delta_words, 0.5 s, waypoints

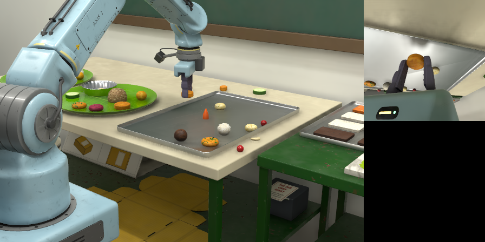R 18 376 1402, 0 100 0, 26 0 97, 34. Camera 435, 0 32 95, 100 0 0

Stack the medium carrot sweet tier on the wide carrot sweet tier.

R left 135 up 7 away 8 cw 1 close 1
